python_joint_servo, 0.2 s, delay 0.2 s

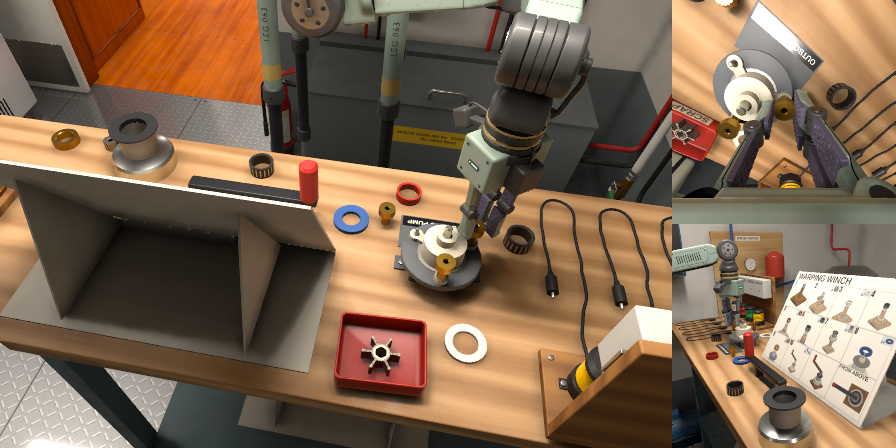R joints -87 103 78 97 75 100 130, 631 303 91, 0 0 -100, -61 79 0, 22. Torso joints 618. Base. Camera 1083 185 587, -63 -10 -77, -18 98 2
arm.servo_j([-1.517, 1.805, 1.365, 1.687, 1.308, 1.742, 2.270])
arm.gripper.move(0.022)
torso.move(0.618)
base.move(0.000, 0.000, 0.000)

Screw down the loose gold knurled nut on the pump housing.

arm.servo_j([-1.509, 1.776, 1.339, 1.686, 1.333, 1.774, 2.661])
arm.gripper.move(0.037)
